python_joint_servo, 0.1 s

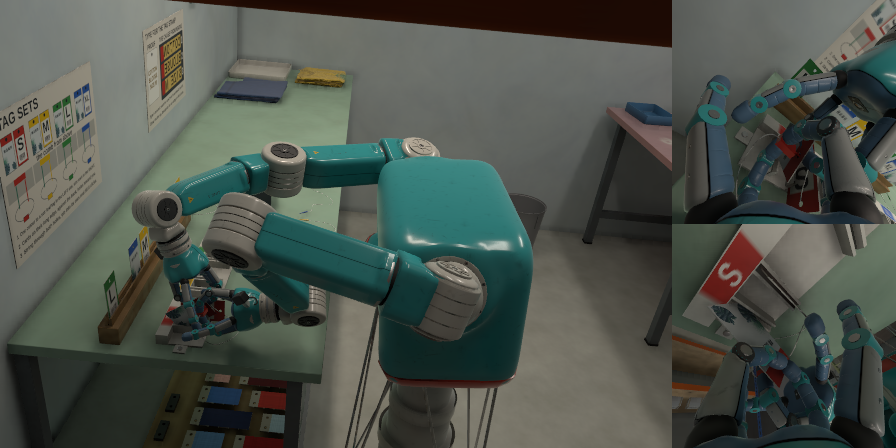R joints 103 2 -80 34 -61 100 52, 463 63 74, -40 3 -92, -92 -3 40, 0, tips 0 -5 112, 75 0 122, 0 6 113, -75 0 122. L joints 111 20 -123 127 -158 107 148, 473 91 73, 98 2 -20, 20 -4 98, 2, tips 0 8 110, 76 0 122, 0 -8 111, -76 0 121. Torso joints 314. Base. Camera 224 1045 788, 0 -89 -46, -100 -4 8
right.servo_j([1.795, 0.039, -1.405, 0.598, -1.073, 1.752, 0.908])
right.gripper.move(0.000)
right.move_thumb(0.000, -0.005, 0.112)
right.move_index(0.075, 0.000, 0.122)
right.move_middle(0.000, 0.006, 0.113)
right.move_ring(-0.075, 0.000, 0.122)
left.servo_j([1.944, 0.357, -2.154, 2.223, -2.762, 1.867, 2.576])
left.gripper.move(0.002)
left.move_thumb(0.000, 0.008, 0.110)
left.move_index(0.076, 0.000, 0.122)
left.move_middle(0.000, -0.008, 0.111)
left.move_ring(-0.076, 0.000, 0.121)
torso.move(0.314)
base.move(0.000, 0.000, 0.000)

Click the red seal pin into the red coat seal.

right.servo_j([1.800, 0.021, -1.402, 0.578, -1.069, 1.750, 0.899])
right.move_thumb(0.000, 0.011, 0.095)
right.move_index(0.076, 0.000, 0.122)
right.move_middle(0.000, -0.019, 0.085)
right.move_ring(-0.076, 0.000, 0.122)
left.servo_j([1.944, 0.347, -2.141, 2.218, -2.759, 1.866, 2.573])
left.gripper.move(0.000)
left.move_thumb(0.000, -0.007, 0.096)
left.move_index(0.075, 0.000, 0.122)
left.move_middle(0.000, 0.015, 0.088)
left.move_ring(-0.077, 0.000, 0.121)
